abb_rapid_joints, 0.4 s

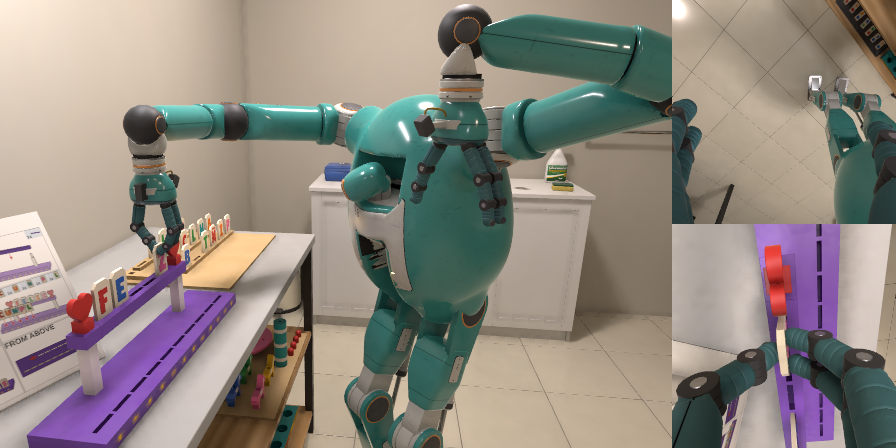R joints 97 35 -73 58 93 -93 -91, 584 -110 189, -2 -1 -100, -70 72 1, 2, tips 0 -10 145, 12 8 147, -12 9 146. L joints 113 112 -78 131 -60 99 -45, 272 354 325, 0 0 -100, 0 -100 0, 126, tips 0 75 145, 12 -74 147, -12 -74 147. Torso joints 479. Base. Camera 802 819 488, -55 -79 -27, -82 57 0
T_ROB_R: MoveAbsJ [97.2,35.1,-72.7,58.1,92.8,-93.0,-91.1], vmax, fine, tool0;
T_ROB_R: g_MoveTo 1.8;
T_ROB_R: Set_thumb [0.0,-10.5,145.2];
T_ROB_R: Set_index [11.5,7.8,146.6];
T_ROB_R: Set_middle [-11.5,9.2,145.8];
T_ROB_L: MoveAbsJ [112.8,111.9,-77.8,130.7,-60.2,98.7,-45.0], vmax, fine, tool0;
T_ROB_L: g_MoveTo 126.1;
T_ROB_L: Set_thumb [0.0,75.1,145.4];
T_ROB_L: Set_index [11.5,-74.0,146.5];
T_ROB_L: Set_middle [-11.5,-74.0,146.5];
Set_torso [479.4];
Set_base [0.0,0.0,0.0];

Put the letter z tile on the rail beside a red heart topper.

T_ROB_R: MoveAbsJ [97.3,35.2,-72.6,58.3,92.8,-93.1,-91.0], vmax, fine, tool0;
T_ROB_R: g_MoveTo 8.4;
T_ROB_R: Set_thumb [0.0,-14.3,145.3];
T_ROB_R: Set_index [11.5,11.5,146.7];
T_ROB_R: Set_middle [-11.5,12.9,145.8];
Set_base [0.0,0.1,0.0];
